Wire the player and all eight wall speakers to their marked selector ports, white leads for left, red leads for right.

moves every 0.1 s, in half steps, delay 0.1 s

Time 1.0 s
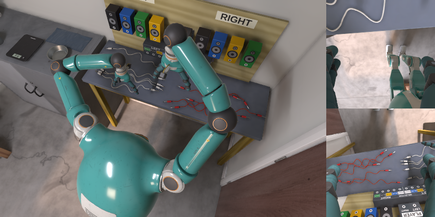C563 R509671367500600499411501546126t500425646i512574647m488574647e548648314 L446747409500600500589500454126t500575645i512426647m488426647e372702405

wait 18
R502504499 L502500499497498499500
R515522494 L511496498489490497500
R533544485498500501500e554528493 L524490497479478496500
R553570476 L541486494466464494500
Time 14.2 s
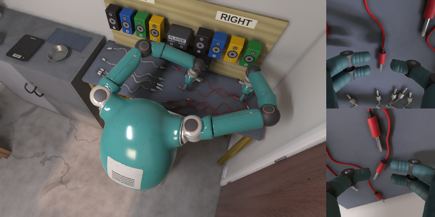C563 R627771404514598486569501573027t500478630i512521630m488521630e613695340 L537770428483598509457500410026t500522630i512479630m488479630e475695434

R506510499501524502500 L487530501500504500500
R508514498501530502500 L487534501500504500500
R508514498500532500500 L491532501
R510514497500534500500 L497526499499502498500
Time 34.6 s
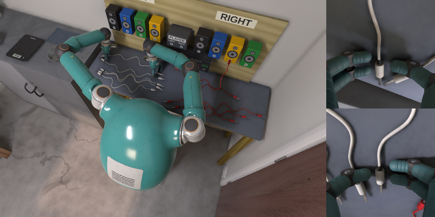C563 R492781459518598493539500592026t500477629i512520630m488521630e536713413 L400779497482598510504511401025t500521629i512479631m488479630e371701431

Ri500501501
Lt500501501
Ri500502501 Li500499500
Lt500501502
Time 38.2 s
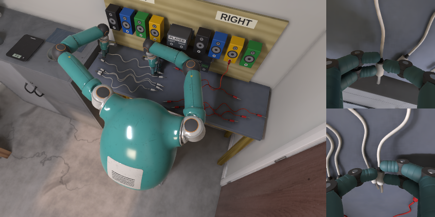C563 R490775457519598495530499595005t500487629i512507631m488511631e537709413 L400769495483598510491509401005t500512629i512492630m488488631e369699429

R482462485504454500500e509466495 L524430474496558500500
R479462489504448500500e504470495 L531432470497564502500t500490494m500509495
R474464492504446500500 L534432468497566502500t500489493i500510494m500510494
R471468494505446501500 L538436466497566502500t500487492i500511494m500512494
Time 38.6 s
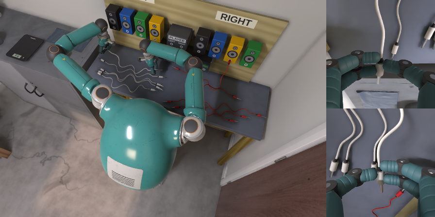C563 R486766454519598506494495600005t500487629i512507631m488511631e538702412 L406754489488598516448507415005t500512629i512492630m488488631e365696423

R469472495505446501500 L543440463497566502500m500512493
R467470496505446501500 L545442462497566502500
R466474494505448501500 L545442459497566502500
R463476496505448504500e501488497 L547446458497566502500i500511493
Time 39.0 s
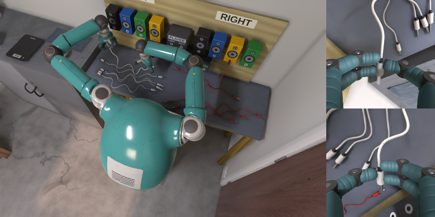C563 R479760454514598516455491589005t500487629i512507631m488511631e538699411 L415741481494598519413504451004t500511629i512492630m488488631e363693420

R462478499505446504500e496486498 L550448459498568501500
R464482505505446504500 L551448460499568503500
R465486511503446505500 L551450460499564503500
R474494523502448503500 L551456460498558501500i500511494
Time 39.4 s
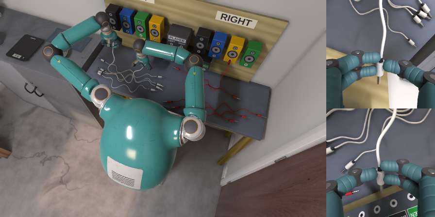C563 R470755454502597523424487563005t500487629i512507631m488511631e538696411 L426729471502598520400502500004t500511629i512492630m488488631e364691420

R483496531502454503500 L546460464498552501500t500490494i500508495m500509495e515484510
R491500531502464503500 L538466470499538503500
R497502527502474503500 L530474475501524502500
R502502520501484502500 L520484483500512500500
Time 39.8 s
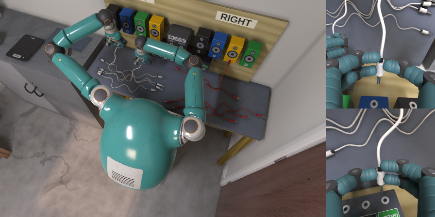C563 R467755460492597523408484536005t500487629i512507631m488511631e538699411 L436720463507598518406500534004t500512629i512492630m488488631e367688422

R503502512 L512492493
R500502504500498500500 L505498497499502498500
L500500500
hold
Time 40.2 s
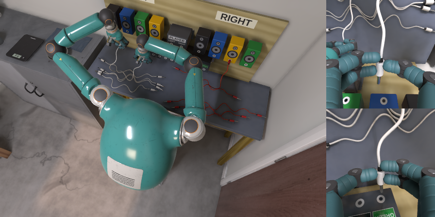C563 R467755463491597523406483531005t500487629i512507631m488511631e538701412 L438719462508598518408501538004t500512629i512492630m488488631e369687423

R500500500
L500500500
R501500502
R502500508500502500500
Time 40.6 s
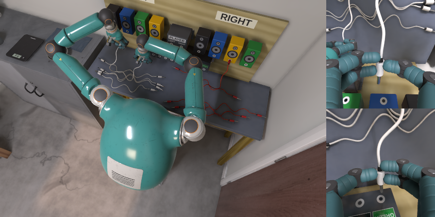C563 R467755463491597523406483531005t500487629i512507631m488511631e538701412 L438719462508598518407501538004t500512629i512492630m488488631e368687423

R506500515500504500500
R510502520500504500500
R509502523500504500500
R507500519
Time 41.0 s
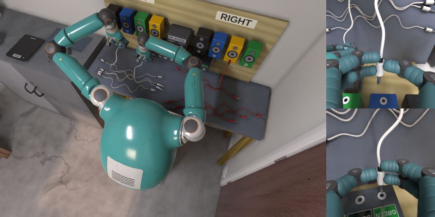C563 R469755466491597523407483534005t500487629i512507631m488511631e537701412 L438719462508598518407501538004t500512629i512492630m488488631e368687423

R505500516
R505500513
R502500508
hold
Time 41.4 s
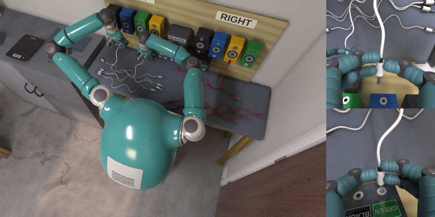C563 R470755470491597523408483534005t500487629i512507631m488511631e536702412 L438719462508598518407501538004t500512629i512492630m488488631e368687423

R500500500
hold
hold
R502500508
R505500513
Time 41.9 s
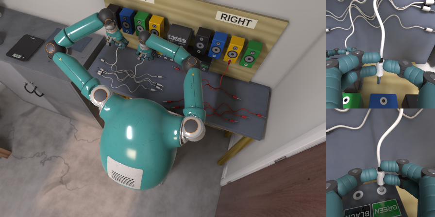C563 R470755470491597523407483534005t500487629i512507631m488511631e536702412 L438719462508598518407501538004t500512629i512492630m488488631e368687423

R507500519
R511500526t500511494i500491495m500490495
R510500529t500512492i500490494m500489493
R513500530t500514491i500489493m500488493
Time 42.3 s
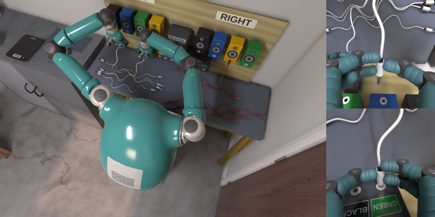C563 R471755473491597523407483534005t500487629i512507631m488511631e534703412 L438719461508598518407501538004t500512629i512492630m488488631e368687423

R513500530i500488493m500488493
R510500520
R506500515
R506500510
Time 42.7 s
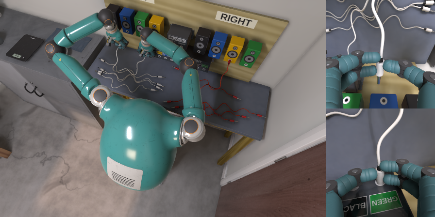C563 R472755476491597523407484534005t500487630i512507630m488510631e532704412 L438719461508598518407501538004t500512629i512492630m488488631e368687423

R504500507e505488497
R504500502e506492499
hold
R502500503
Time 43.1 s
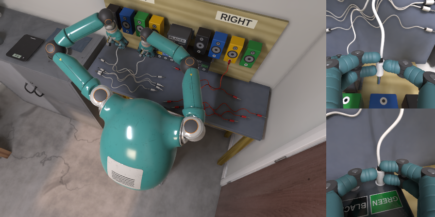C563 R472755475491597523408483534005t500487630i512507630m488511631e533702412 L438719462508598518407501538004t500512629i512492630m488488631e368687423

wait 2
R501500502i500489494
Rt500509494i500495496m500493495
Rt500499499i500506499m500503498
Rt500492500i500513500m500510499
R502496499t500490501i500514500m500511499
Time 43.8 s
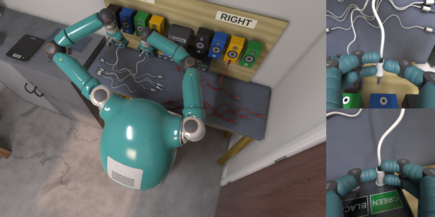C563 R472755475491597523408483534007t500487629i512509630m488512630e533702412 L438719462508598518407501538004t500512629i512492630m488488631e368688423

R500490496t500490501i500511501m500509501
R498482489t500496501i500505501m500504501
R499474482500502500500t500499500
R498468469499510498500
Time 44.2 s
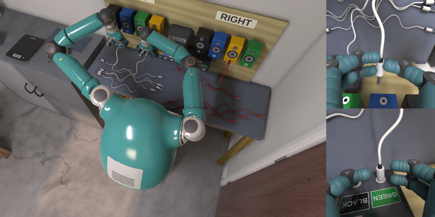C563 R472752474491597524408483534027t500477630i512521631m488521631e534701412 L438719462508598518407501538004t500512629i512492630m488488631e368688423

R497464453498520497500
R499458436497532495500 L506500499
R504456421495542491500e506448487 L516498500
R513456408492550491500 L532498499
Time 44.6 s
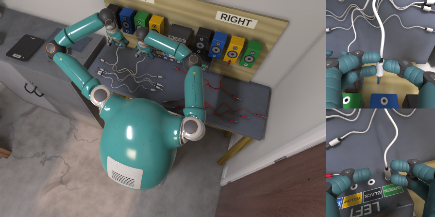C563 R472744462499597523415487551027t500477630i512521631m488521631e536695410 L439719461508598518407501538004t500512629i512492630m488488631e369687424

R520454404492556491500 L549498501
R525460409490554492500 L563500504e548480534
R528466418489550493500 L571500509e555480537
R526474434491538496500 L565500512
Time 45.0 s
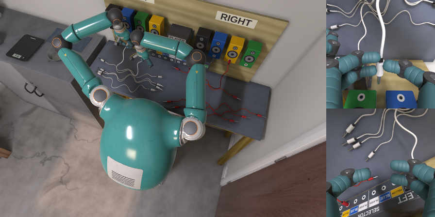C563 R477735442513598515441495581027t500477630i512521631m488521631e538684407 L450719462508598517407501538004t500512629i512492630m488488631e376685429

R518480452493526497500 L550502514
R513490471496516498500 L530502512
R506494483497508499500 L517500509
L508500505
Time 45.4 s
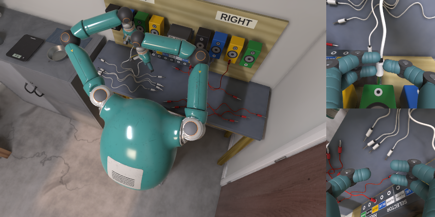C563 R481731433517598509456499590027t500477630i512521631m488521631e541680405 L460719464508598517407501538004t500512629i512492630m488488631e385683435

hold
R500500500
hold
L501500502500498500500
L502500508500496500500
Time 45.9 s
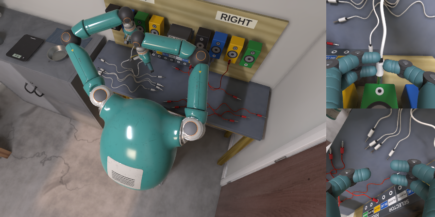C563 R481730432517598508457500590027t500477630i512521631m488521631e542680405 L460719465508598518407501538004t500512629i512492630m488488631e386683436

L504500514500494500500
L507500519500492500500
L509500523500492500500
L509502523
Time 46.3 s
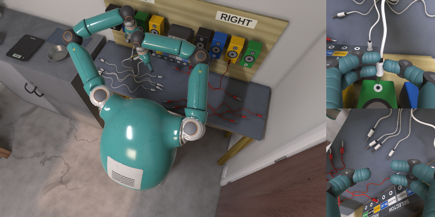C563 R481730432517598508457500590027t500477630i512521631m488521631e542680405 L462719468507598518406501533004t500512629i512492630m488488631e388683437

L507502519500498500500
L504500514
L502500508
hold
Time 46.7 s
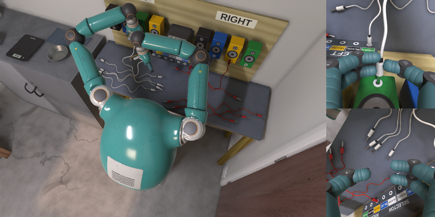C563 R481730432517598508457500590027t500477630i512521631m488521631e542680405 L463719472507598518405501532005t500512629i512492630m488488631e391683439

hold
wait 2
L501500506
L504500514
L508500521i500509495m500510495
